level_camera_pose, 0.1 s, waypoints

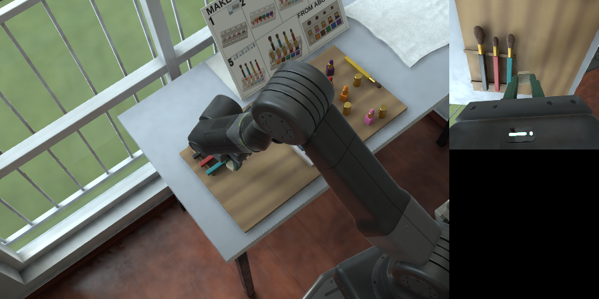R -99 1184 597, 1 100 -2, 75 -2 -66, 25. Base. Camera 1251, -9 88 47, 99 10 0
R475796399501600498575498434025 B500500500

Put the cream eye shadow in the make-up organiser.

R483793412504600495571494430000
